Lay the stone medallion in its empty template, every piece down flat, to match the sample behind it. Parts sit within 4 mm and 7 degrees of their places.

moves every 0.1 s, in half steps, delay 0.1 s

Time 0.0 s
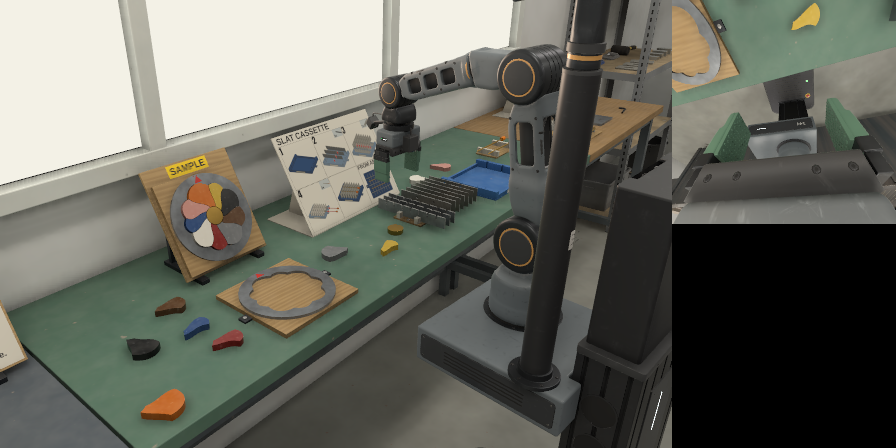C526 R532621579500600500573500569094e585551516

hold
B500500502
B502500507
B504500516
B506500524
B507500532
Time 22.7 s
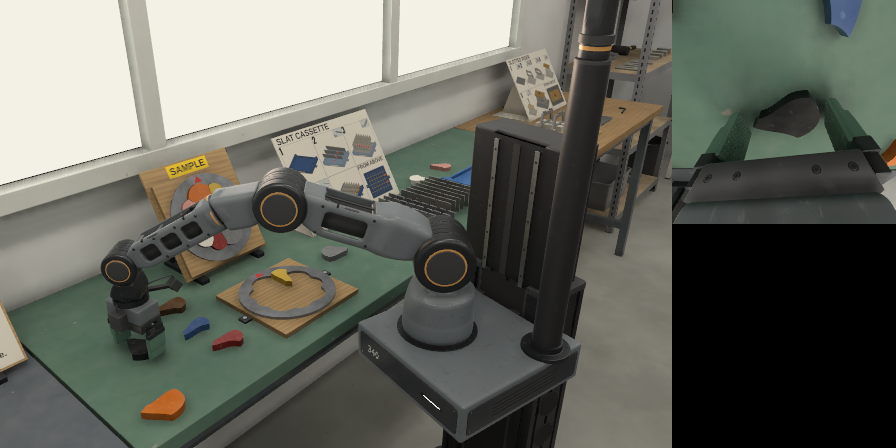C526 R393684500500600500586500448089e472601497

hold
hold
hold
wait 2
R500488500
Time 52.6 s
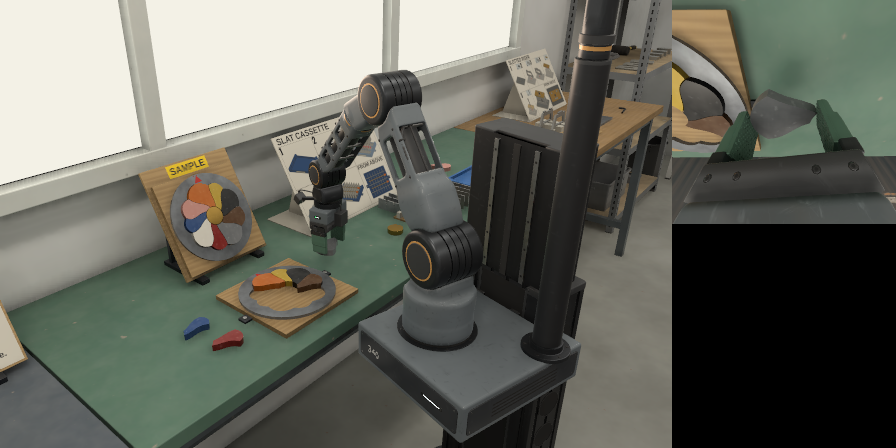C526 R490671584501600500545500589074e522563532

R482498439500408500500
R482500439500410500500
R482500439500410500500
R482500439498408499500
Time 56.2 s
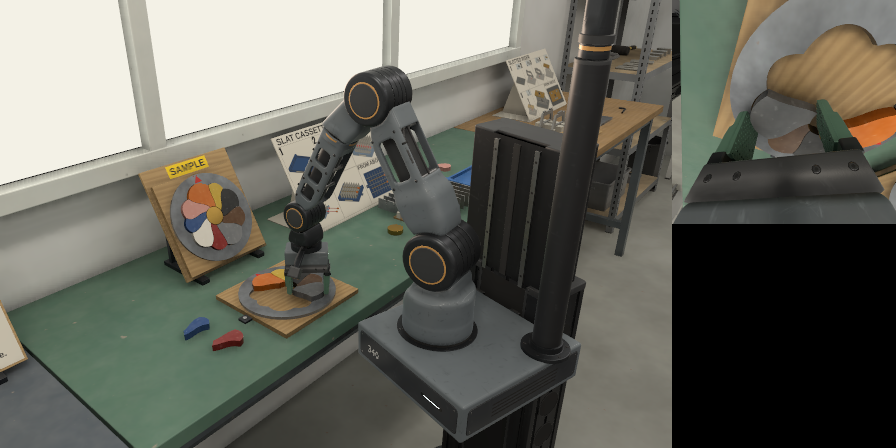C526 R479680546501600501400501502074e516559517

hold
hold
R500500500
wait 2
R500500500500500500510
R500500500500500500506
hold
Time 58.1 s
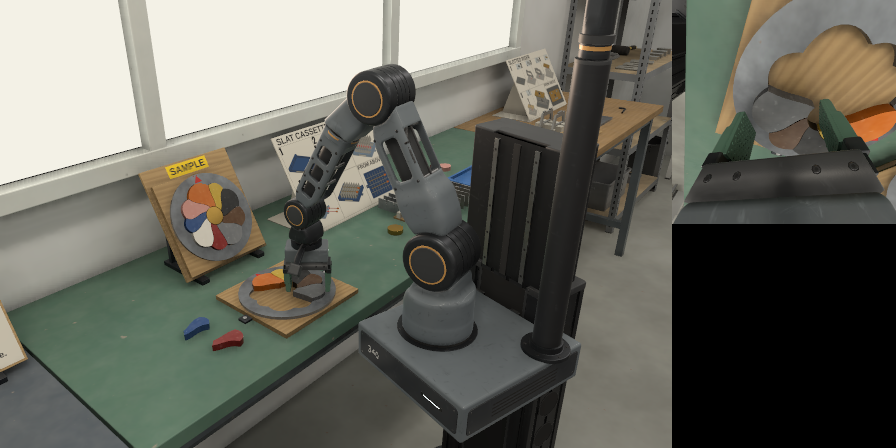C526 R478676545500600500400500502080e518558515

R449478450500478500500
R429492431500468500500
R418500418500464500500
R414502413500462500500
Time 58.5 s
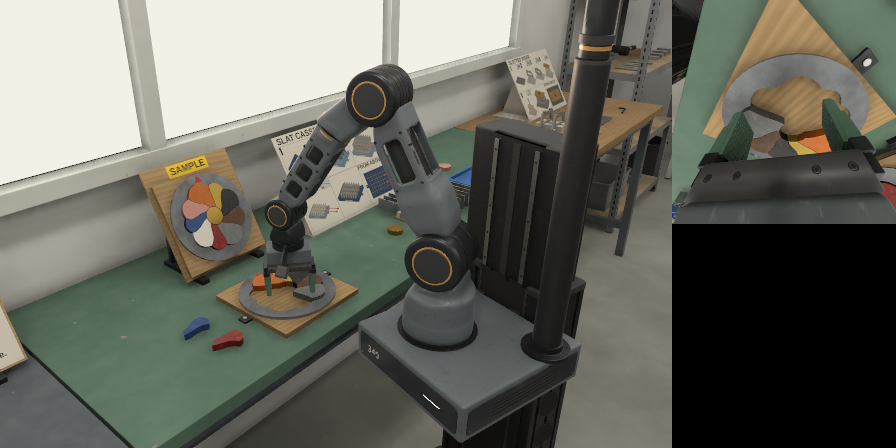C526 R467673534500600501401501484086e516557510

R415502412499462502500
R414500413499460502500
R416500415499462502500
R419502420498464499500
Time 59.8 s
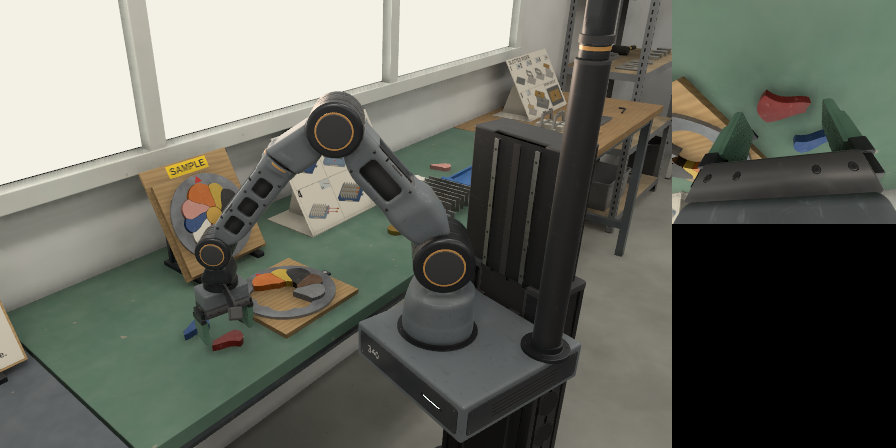C526 R438678504500600501419500442086e497567499

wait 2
R499508502
R498518503
R499524502
R500524500
R500518500
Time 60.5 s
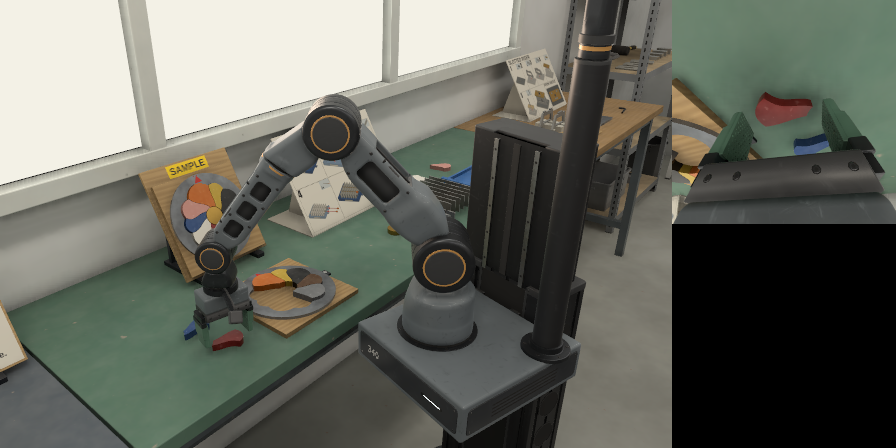C526 R438681504500600501419500442086e494569499

R500510500500500500465
R500504500
R500502500
hold
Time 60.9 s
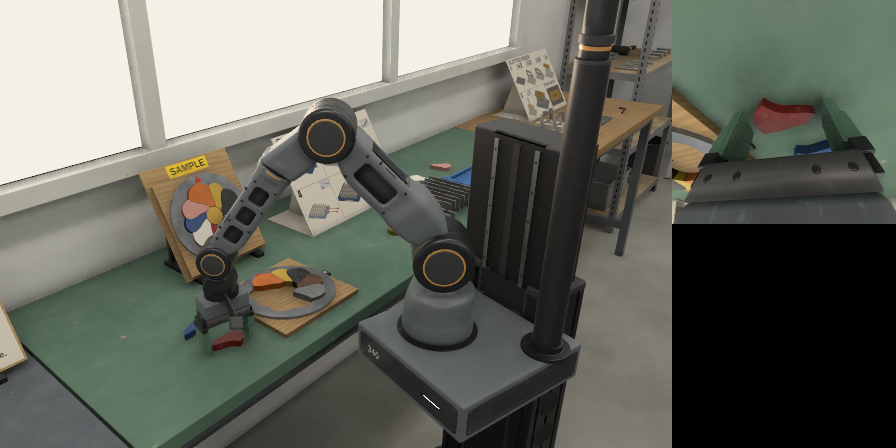C526 R438683504500600501419500442085e493570499

hold
hold
hold
hold
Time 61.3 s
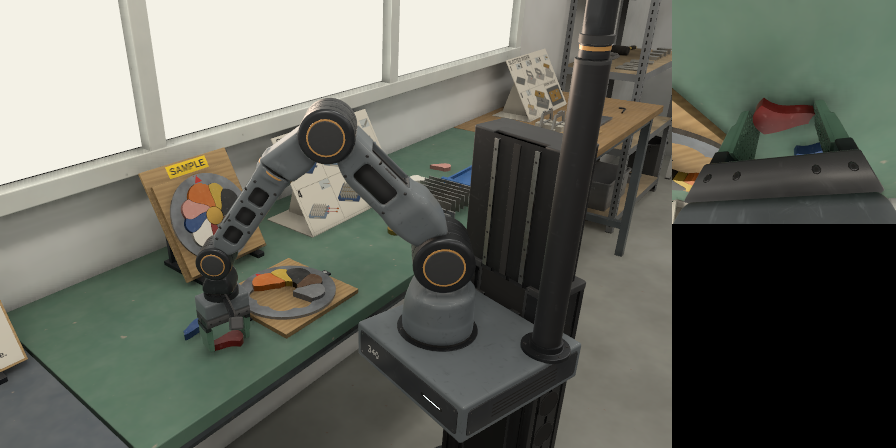C526 R438683504500600501419500442069e493570499

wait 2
R500488500
R502474501
R507450505500506500500
R517436514500518500500
R535448534500540500500
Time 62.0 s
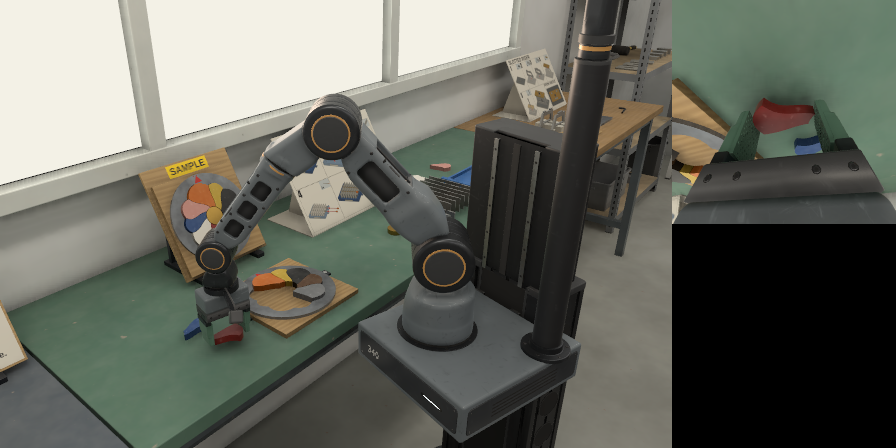C526 R438678504500600501418500443069e496567499

R554474555500562500500
R570492568500578500500
R576496573500584500500
R578498574500588500500
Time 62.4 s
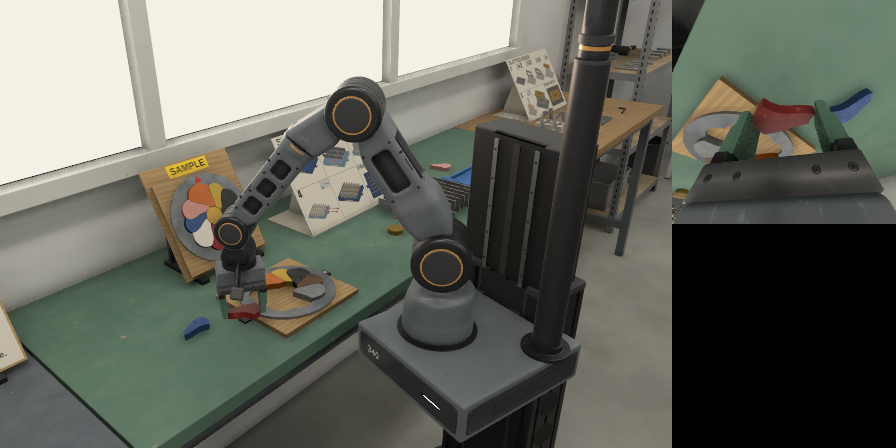C526 R448671515500600501402500480069e507560502

R577500575500588500500
R575502574499586497500
R571502569499580497500
R556508553501562498500
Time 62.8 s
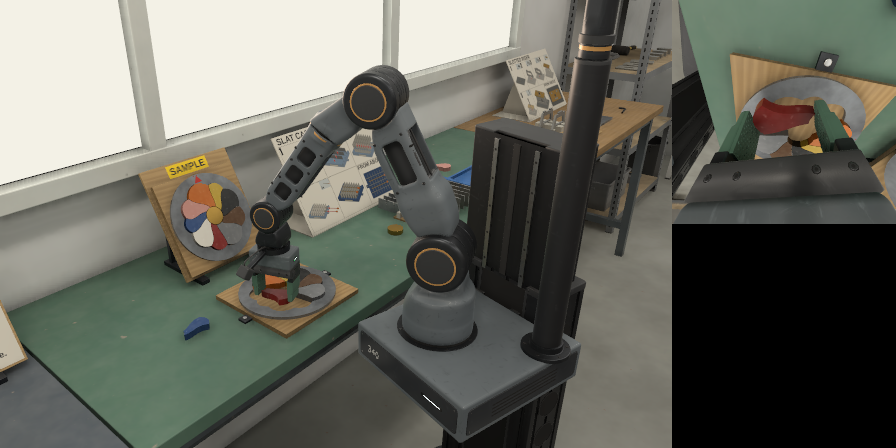C526 R466671532500600500412500548069e517557509

R536516535500542500500
R517522517500520500500
R505522506
hold
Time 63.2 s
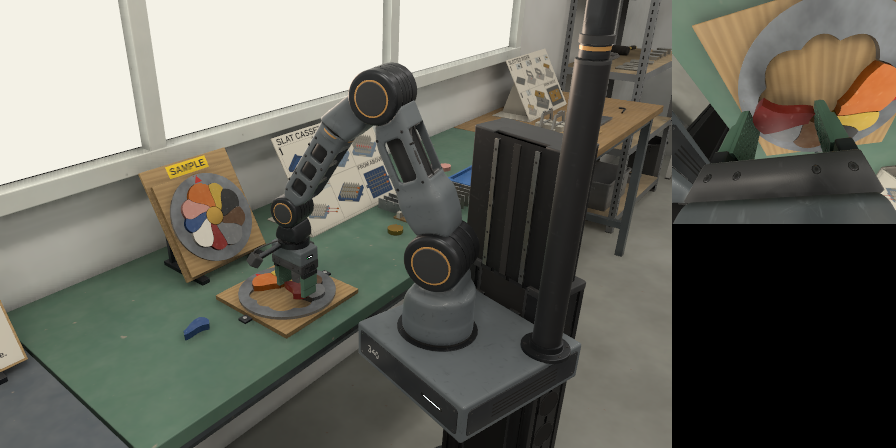C526 R473675538500600500428500569069e516557512

R500504500
hold
R500500500500502500500
hold
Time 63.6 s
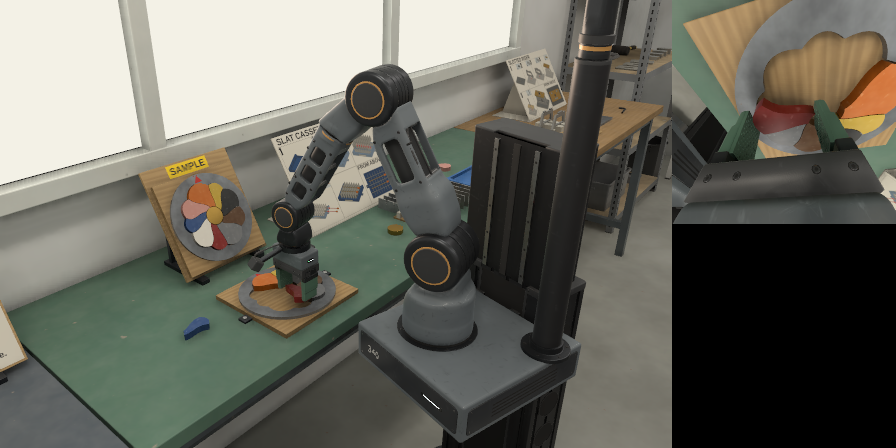C526 R473676538500600500428500569069e516558512

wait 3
R499502497
R499504497500502500500
R500504500
R500504500
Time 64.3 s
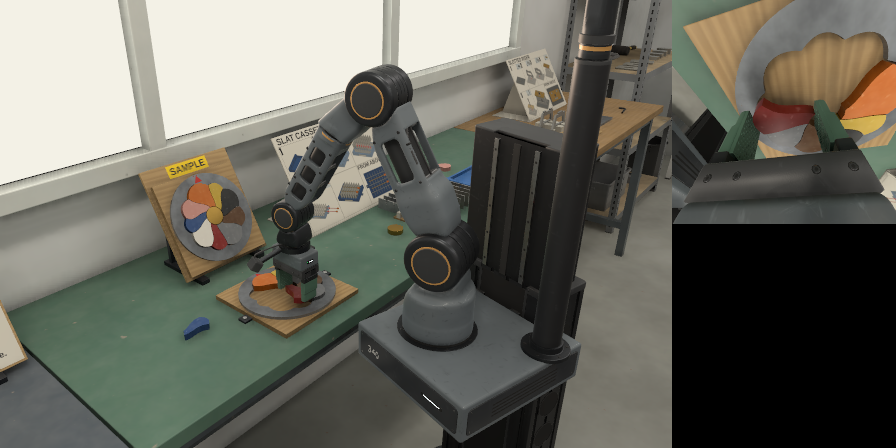C526 R473676538500600500429500570069e516558512

R500504500
R500506500
R501506503
R499506504
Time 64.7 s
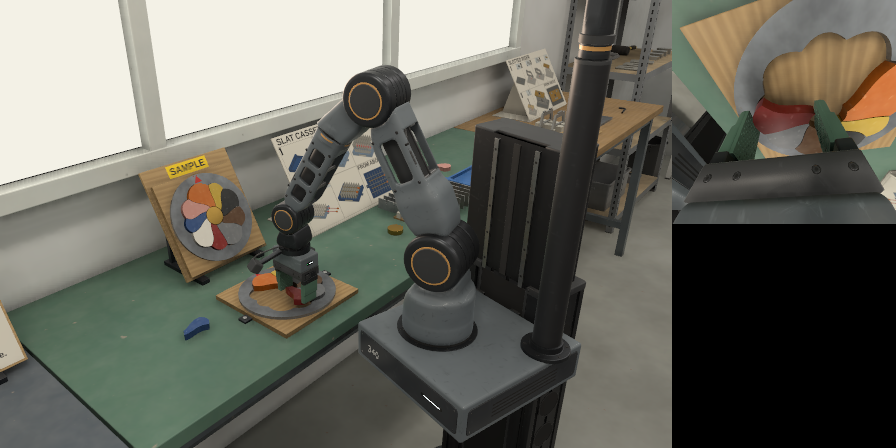C526 R473677538500600500429500570069e515558513

R499506502
R500506500
R500506500
R500506500
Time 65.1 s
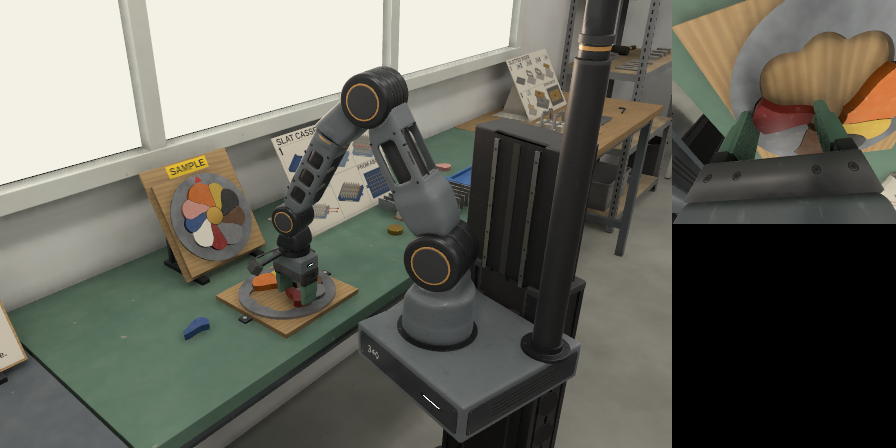C526 R473679538500600500429500570069e514559514

R501504498
R501504498
R501504498
R500504500
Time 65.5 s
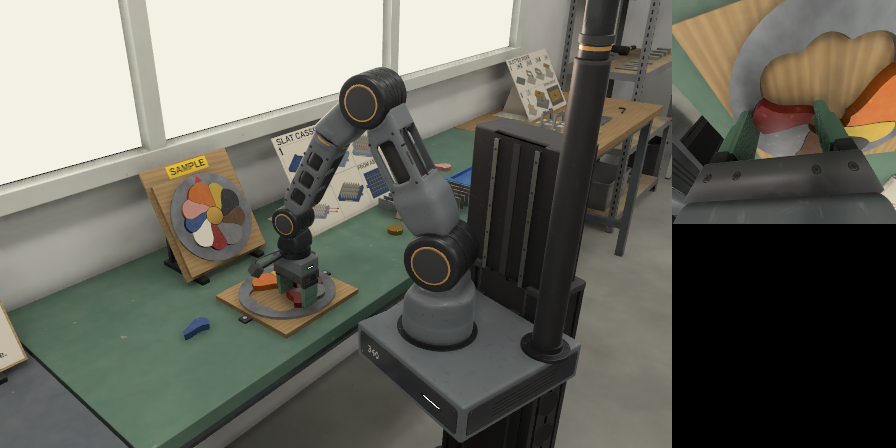C526 R473680538500600500429500570069e513559514

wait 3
R500500500500500500510
R500500500500500500506
hold
hold
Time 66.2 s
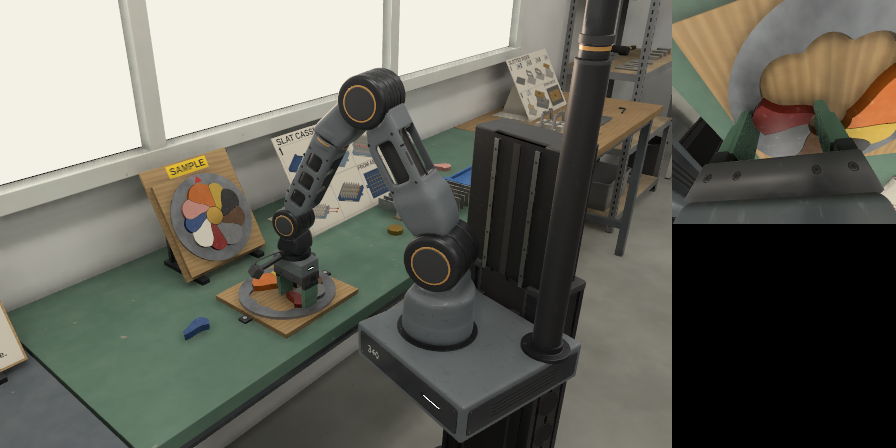C526 R473680538500600500429500570069e513560514

hold
hold
hold
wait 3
R500488500
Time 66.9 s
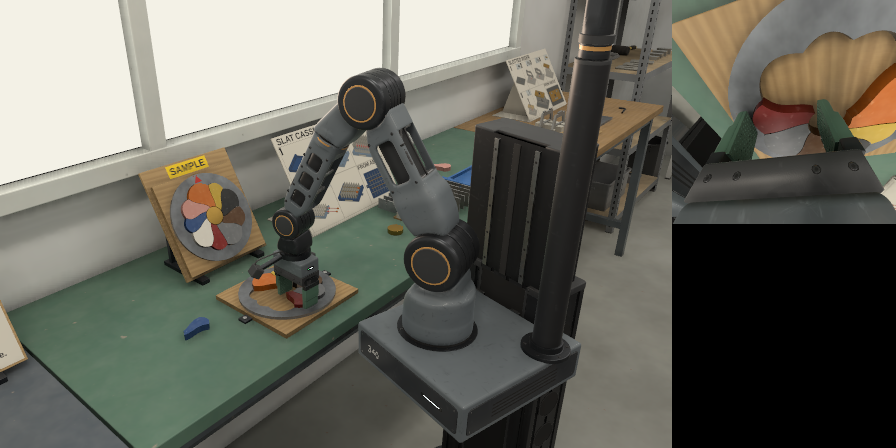C526 R473680538500600500429500570075e513560514

R500472500
R500456500
R501450498500500500514
R500464500
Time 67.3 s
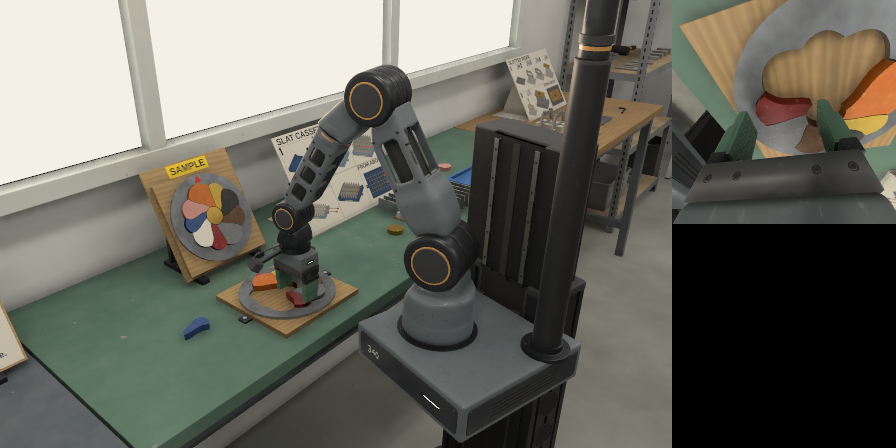C526 R473674538500600500429500570075e518556511

R500484500
hold
hold
hold
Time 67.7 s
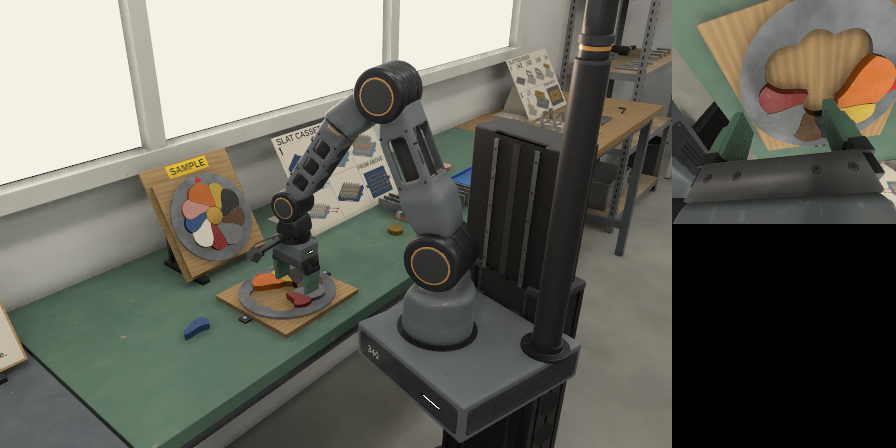C526 R473670538500600500429500570089e520556510

hold
hold
hold
B497500504
B487500515
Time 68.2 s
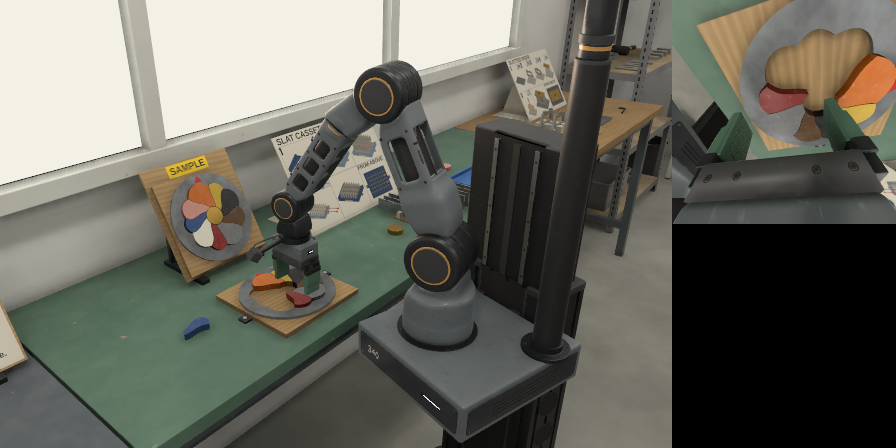C526 R473670538500600500429500570089e520556510

B474499531
R503498500 B461498547
B451497559
B443497566
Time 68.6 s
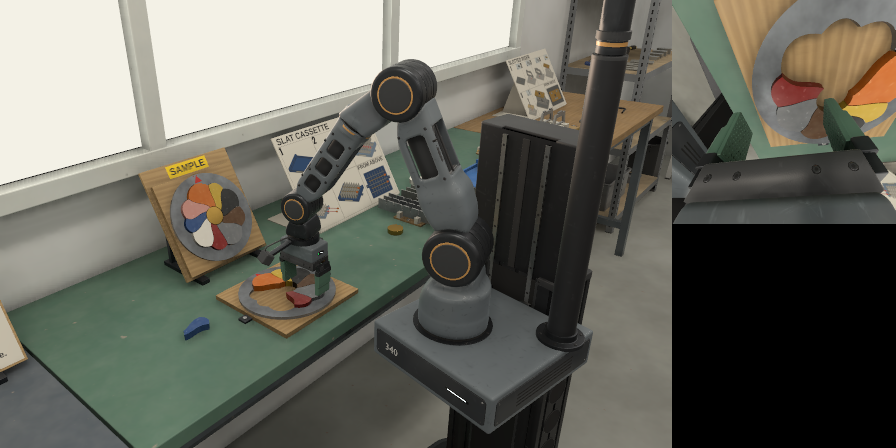C526 R481670536500600500420500561089e531556514

R501500501500498500500 B439496571
B438496572
B441496569
B448497559
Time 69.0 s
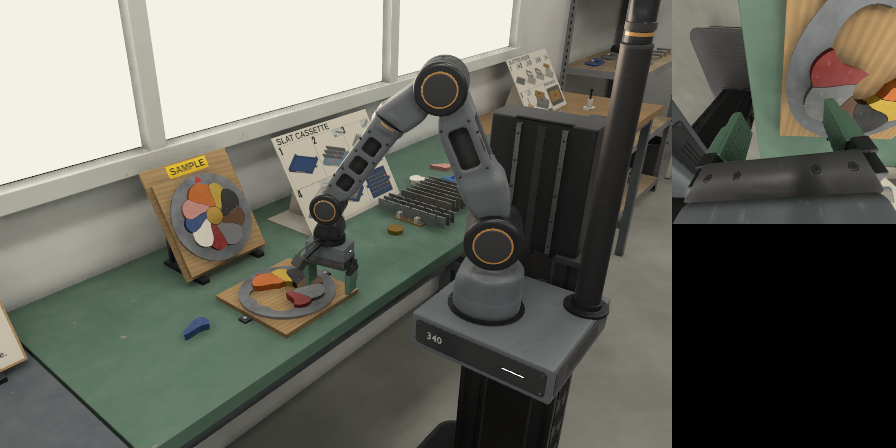C526 R494670535500600500410500544089e545556521

B458498548
B470499533
R497500499 B484499518
B492500504
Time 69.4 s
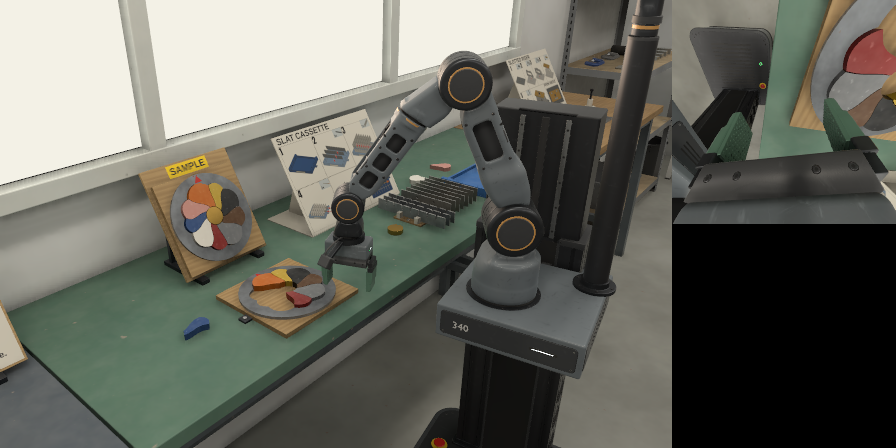C526 R504670537500600500405500532089e558556531

R497500499502502499500 B489500496
R501500502 B477500492
B464500488
B454500483
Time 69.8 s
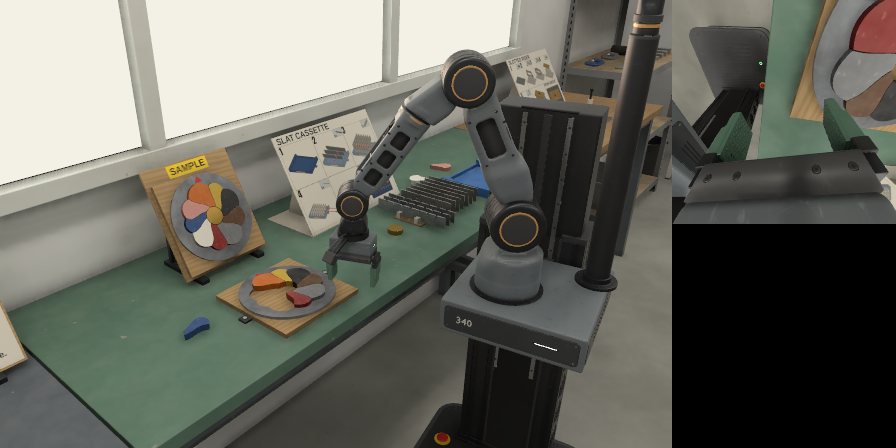C526 R508670546501600501406500535089e562556539

B445501479
B439501477
B434501477
B432501477
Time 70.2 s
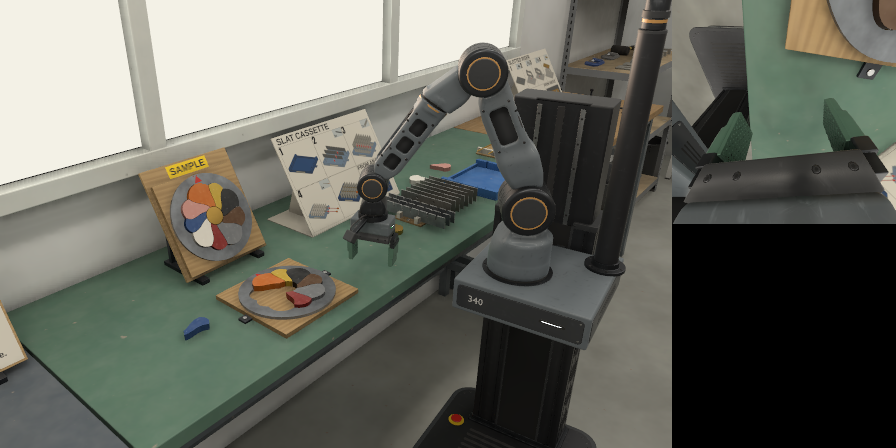C526 R522670572501600501408500540089e576556562

B432502476
B435502477
B441501481
B448501484
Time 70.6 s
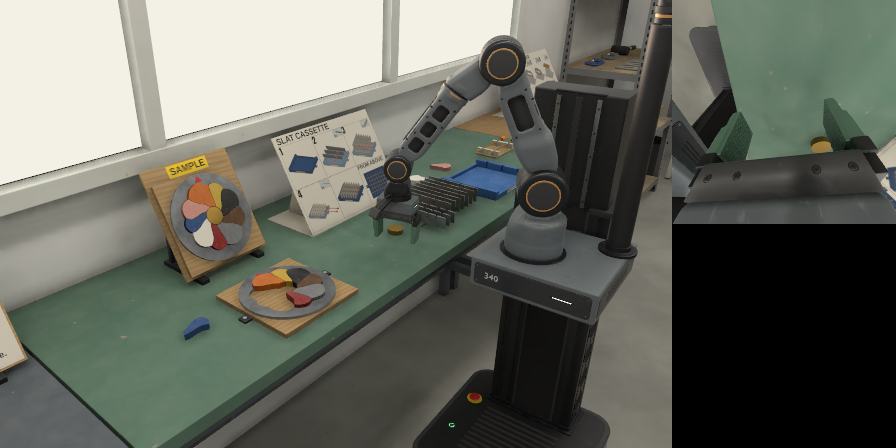C526 R539670599500600501411500546089e592556585

B457501486
B468501489
B480500494
R497500497500500500500
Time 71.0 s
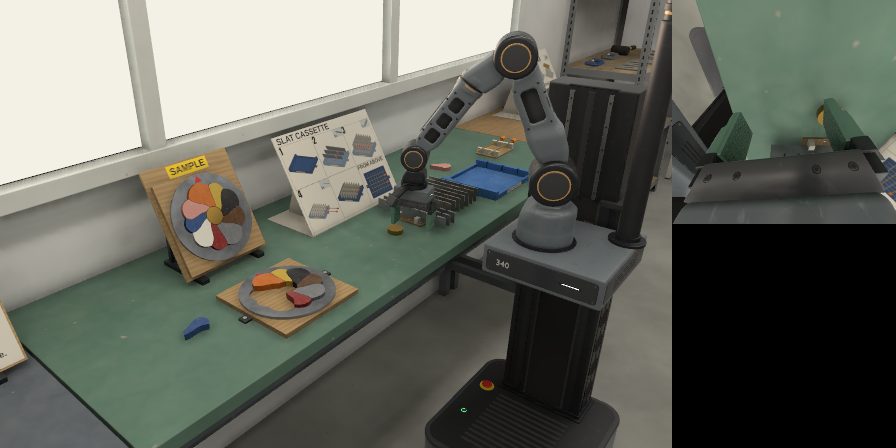C526 R549670613500600501413500549089e601556598

hold
hold
hold
R501498502 B500500500
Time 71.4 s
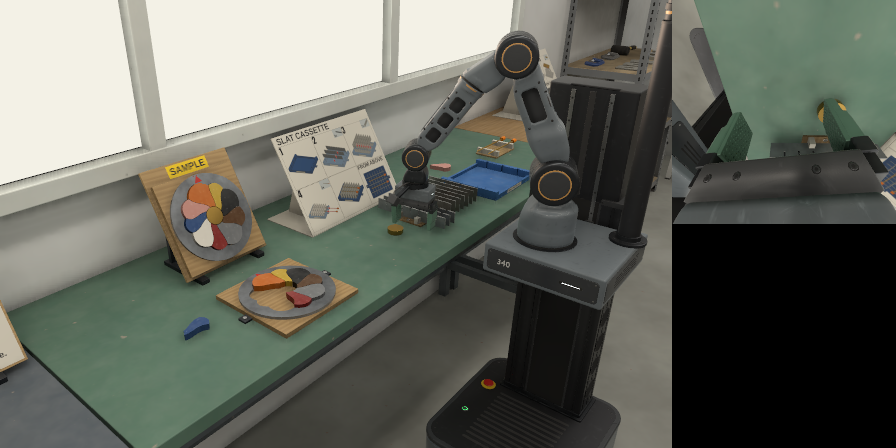C526 R549670613500600501413500549089e602556598

R500488500
R501476504500502500500
R504470520500514500500
R509472545500532500500
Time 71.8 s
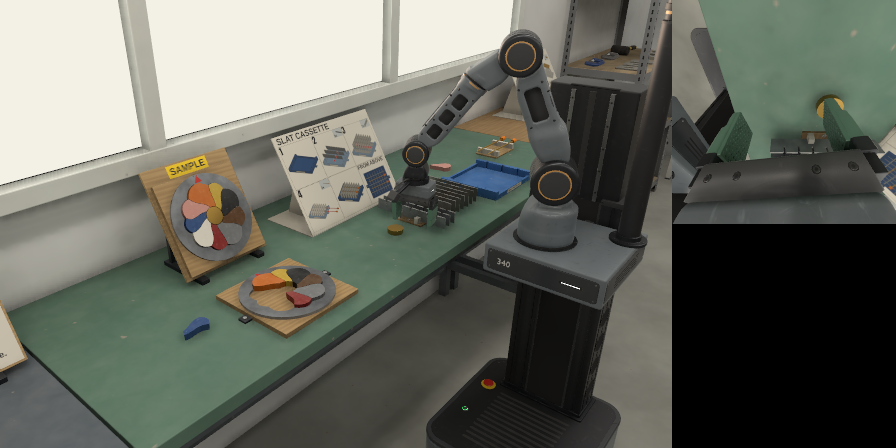C526 R550666615500600501415500553089e605555598

R514482582500556500500
R520494614500576500500
R524500631500588500500
R525502636500592500500
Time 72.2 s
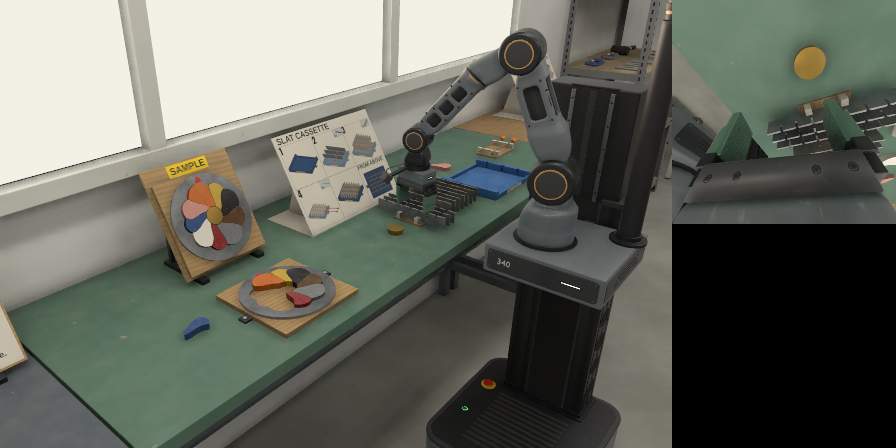C526 R553664636500600500451500587089e606555605

R526500637500594500500
R528500639502594499500
R528500639502594499500
R526502637502594499500
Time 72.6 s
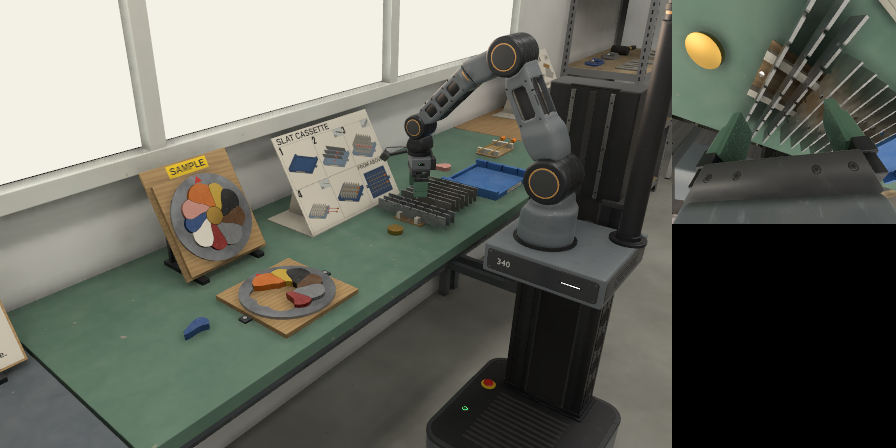C526 R559664665501600499516501599089e604560618

R525502638500594500500
R525500638501594502500
R526500637503594500500
R526502637502592499500
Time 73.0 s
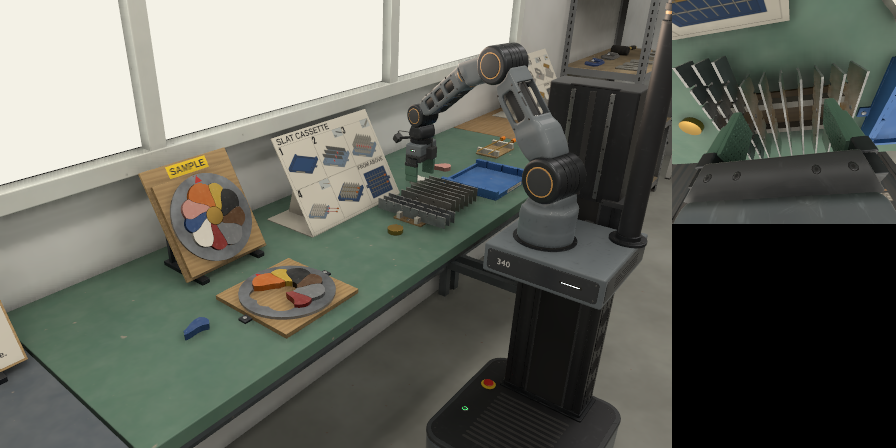C526 R563664690500600499569501573089e603566629

R525502638500592500500
R524504637500592500500
R522516623503584500500
R518534602503570500500
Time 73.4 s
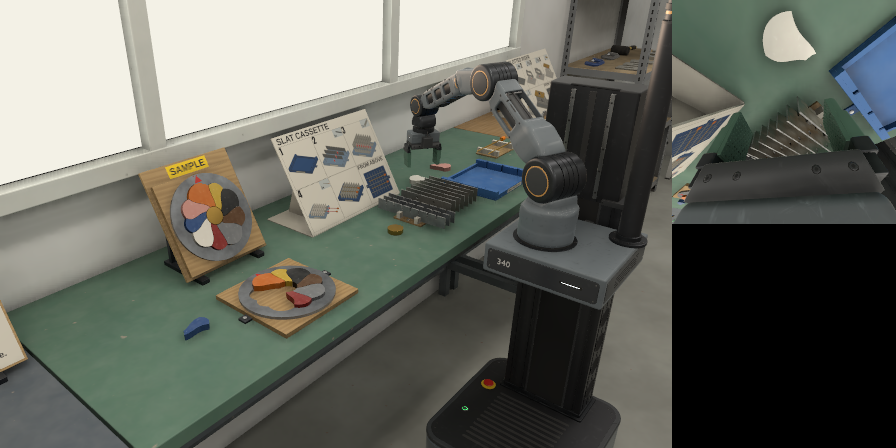C526 R568664718500600498599500515089e603581646

R511550566501546502500
R504558533500524500500
R501546510
R498530501
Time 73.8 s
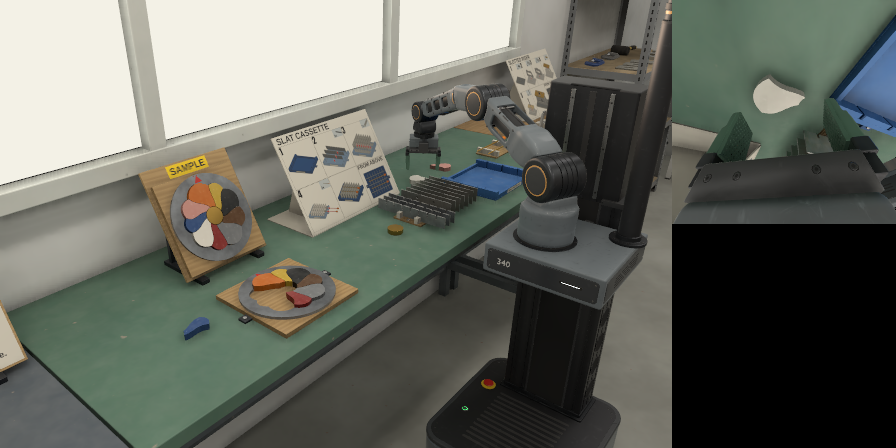C526 R571674730500600498599500486089e603597656

hold
hold
R498500501
hold
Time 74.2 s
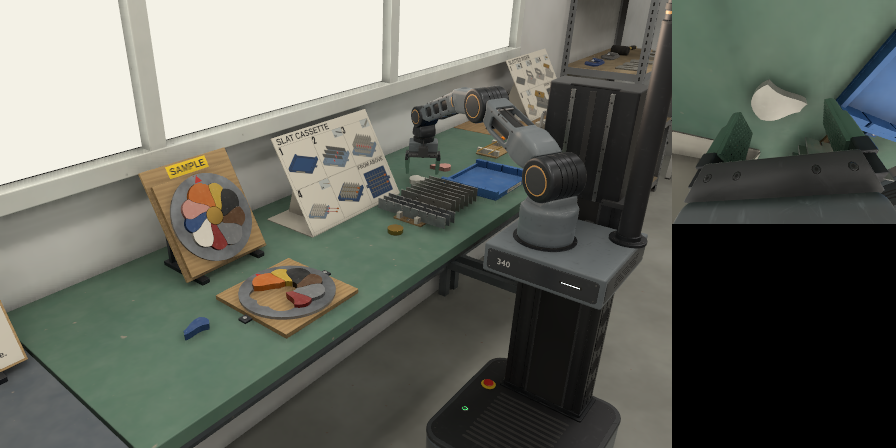C526 R571677730500600499599500486089e602599657

hold
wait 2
R494510500
R490522501500498500500
R492530499
